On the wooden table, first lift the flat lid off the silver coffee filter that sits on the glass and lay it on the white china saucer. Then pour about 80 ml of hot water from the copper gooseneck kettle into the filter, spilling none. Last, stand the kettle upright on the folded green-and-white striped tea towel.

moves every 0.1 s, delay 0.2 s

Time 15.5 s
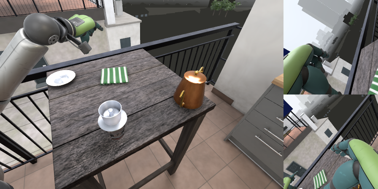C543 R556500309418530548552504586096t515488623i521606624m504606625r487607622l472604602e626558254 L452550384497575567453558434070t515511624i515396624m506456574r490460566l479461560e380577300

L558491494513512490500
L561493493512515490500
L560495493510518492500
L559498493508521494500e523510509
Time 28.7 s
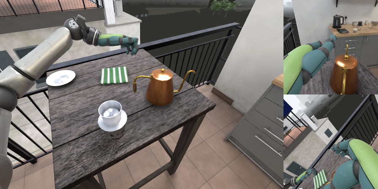C543 R556500309418530548552504586096t515488623i521606624m504606625r487607622l472604602e626558254 L484565371559569458425528440000t564404579i523419605m504415611r487421606l468431591e392569314

L499520510475490485500
L505525503476489485500
L512530494476488485500e493532481
L519533487478487486500e496541476
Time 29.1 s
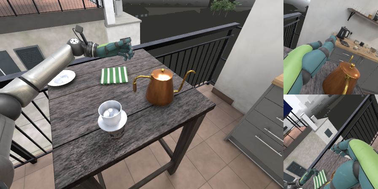C543 R556500309418530548552504586096t515488623i521606624m504606625r487607622l472604602e626558254 L483571377578535448440518422000t564404579i523419605m504415611r487421606l468431591e392576311

L521530484482489489500e499541476
L517522485488492492500e501530481
L511514490493495495500e500516488
L505506495
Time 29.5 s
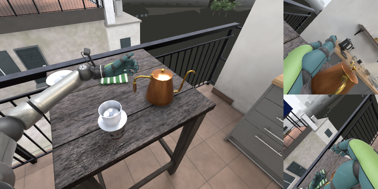C543 R556500309418530548552504586096t515488623i521606624m504606625r487607622l472604602e626558254 L491583372590504457457502410000t564404579i523419605m504415611r487421606l468431591e390592302

hold
hold
hold
L504502494
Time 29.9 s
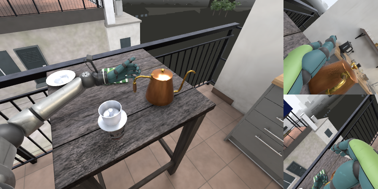C543 R556500309418530548552504586096t515488623i521606624m504606625r487607622l472604602e626558254 L493585370591500459459500409000t564404579i523419605m504415611r487421606l468431591e390596299

L508505487
L511508479
L513509475
L510508474
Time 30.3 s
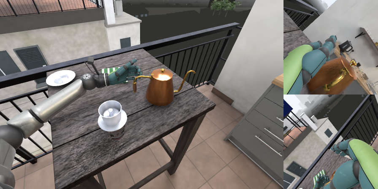C543 R556500309418530548552504586096t515488623i521606624m504606625r487607622l472604602e626558254 L495586367591500459459500409000t564404579i523419605m504415611r487421606l468431591e390597298

L505506476
L500503481
L498501485
L498500491
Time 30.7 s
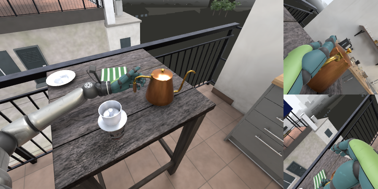C543 R556500309418530548552504586096t515488623i521606624m504606625r487607622l472604602e626558254 L498589356591500459459500409000t564404579i523419605m504415611r487421606l468431591e386598293

hold
hold
hold
Li499513493m500515492r501514492l502511494
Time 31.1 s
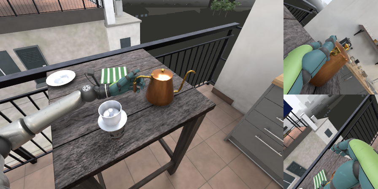C543 R556500309418530548552504586096t515488623i521606624m504606625r487607622l472604602e626558254 L498589353591500459459500409000t564404579i523419605m504415611r487421606l468431591e384598291

hold
Li500512492m501514492r501513492l501507496
Li500510491m501511490r500510490l499496503
L499500500500500500500i500509491m500510490r500509490
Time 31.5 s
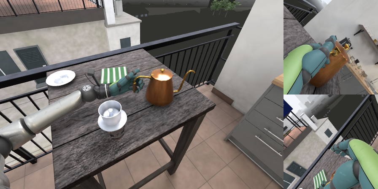C543 R556500309418530548552504586096t515488623i521606624m504606625r487607622l472604602e626558254 L498590353591500459459500409000t564404579i522431599m504429604r488434598l470440586e384598291

Li500508490m500508489r500508489
L500500500i500506490m500507489r500506489
Li500506490m500507489r500506489
Li500506489m500507488r500506489
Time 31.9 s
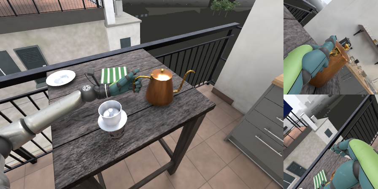C543 R556500309418530548552504586096t515488623i521606624m504606625r487607622l472604602e626558254 L498589353591500459459500409000t564404579i522442587m505441591r488446585l469435589e384598291

Li500506489m500506488r500506488
Li500504491m500505490r500502497l500503498
Lt499500500i500499500m500499500l500503497
Lt498499500i500500499m500500499r500500499l501503497
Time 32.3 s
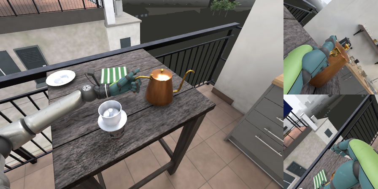C543 R556500309418530548552504586096t515488623i521606624m504606625r487607622l472604602e626558254 L498589353591500459459500409000t564404579i522450572m505450575r488453571l469435589e384598291

Lt496498500m500500499r500500499l501503498
Lt495498499i500500498m500500498r500500498l501503498
Li500500498m500500498r500500498l500503497
Lt496498499m500500498l500503497
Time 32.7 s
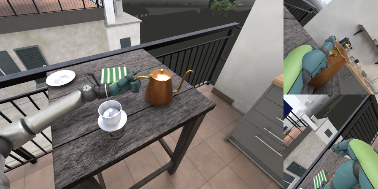C543 R556500309418530548552504586096t515488623i521606624m504606625r487607622l472604602e626558254 L498589353591500459459500409000t562403579i522450570m505451573r488452572l470440586e384598291

Lt496498499i500500497m500500497r500500497
Lm500500497l500502499
Li500500497m500500497r500500498l500501499
Lm500500497r500500498l500501499
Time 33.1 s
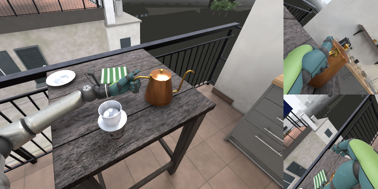C543 R556500309418530548552504586096t515488623i521606624m504606625r487607622l472604602e626558254 L498589353591500459459500409000t556401578i522450568m505451571r488452569l470443583e384598291

Lt499500500i500500498m500500497r500500498l500501499
Li500500498m500500497r500500498
Li500500498m500500497r500500498l500501499
Li500500498m500500497r500500498
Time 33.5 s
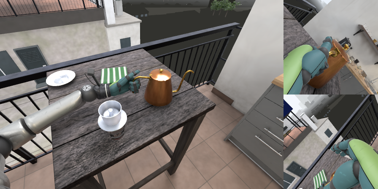C543 R556500309418530548552504586096t515488623i521606624m504606625r487607622l472604602e626558254 L498589353591500459459500409000t555400578i522450565m505451568r488452567l470444582e384598291

Li501500498m500500497r500500498l500501499
Li501500498r500500498
L501498500i500500498m500500497r500500498l500501499
L503495501500500498500i500500498r500500498
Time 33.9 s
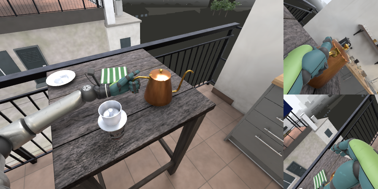C543 R556500309418530548552504586096t515488623i521606624m504606625r487607622l472604602e626558254 L498589353591500459459500409000t554400578i523450563m505452565r488453566l470445581e384598291

L505492501i500500498m500499497r500500498l500501499
L508490501501500497500i500500498m500499497r500500498
L509489501501500497500i500500498r500500498l500501499
L509489501501500497500i500500498m500499497r500500498
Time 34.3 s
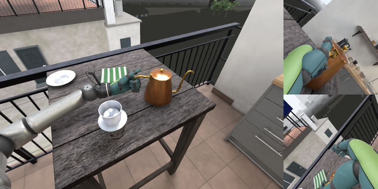C543 R556500309418530548552504586096t515488623i521606624m504606625r487607622l472604602e626558254 L499587353591498459459500409000t554400578i523451562m505453562r488454564l470446580e385599291

L508489501501500497500r500500498l501501499
L508488501501500497500i500499498m500499498r500500498
L508484501501500497500m500499498r500499498l500501499
L507479501m500499498r500499498l500501499
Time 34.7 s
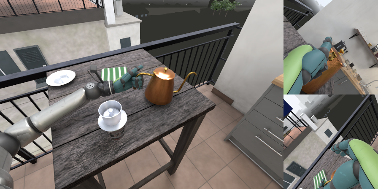C543 R556500309418530548552504586096t515488623i521606624m504606625r487607622l472604602e626558254 L503583354591494459459503409000t554400578i523451561m505454559r488456561l470447579e388600293

L504474501i500500497m500499498r500499498l500501499
L501469501m500499498r500499498l500501499
L501470500m500499498r499499498l500501499
L501475500502500499500m500499498r499499498l500501499
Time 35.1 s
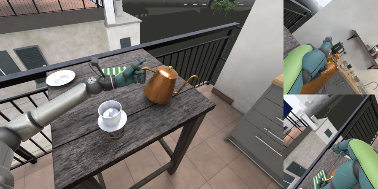C543 R556500309418530548552504586096t515488623i521606624m504606625r487607622l472604602e626558254 L505575354591493459459502409000t554400578i523451562m506455557r488457558l471448578e389597297

L501484500m499499498r500499498l500501499
Lm499499498r500499498l500501499
Lm499499498r500499498l500501499
Lm500499498r499498498l500501499
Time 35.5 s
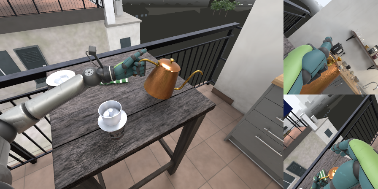C543 R556500309418530548552504586096t515488623i521606624m504606625r487607622l472604602e626558254 L505566354591494459459503409000t554400578i523451561m505455555r488459556l470449577e387590300

Lm500499498r499498498l500501499
L500497499501500497500i500499497m500499498r500498498
L500497498r500498498l501501499
L499496494r500498498
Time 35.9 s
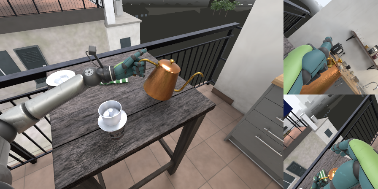C543 R556500309418530548552504586096t515488623i521606624m504606625r487607622l472604602e626558254 L505566354591494459459503409000t554400578i523452560m506456554r488459555l470451576e387590300

L496495488502500498500r499498498l500501499
L493492479r499498498l500501499
L490490472502500497500i500499497r500498498l500501499
L485485467r500498498l500501499
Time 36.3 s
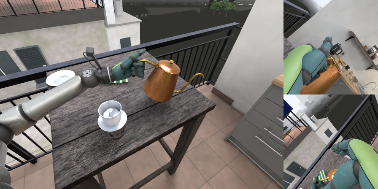C543 R556500309418530548552504586096t515488623i521606624m504606625r487607622l472604602e626558254 L504565351591494459459504409000t554400578i523452560m506456554r488460554l471452574e386590299

L480481464502501497500r500498498l500501499
L474474467r499498498l500501499e475487471
L471471473502500497500l500501499e480493469
L467468482r500498498l500501499e486504470
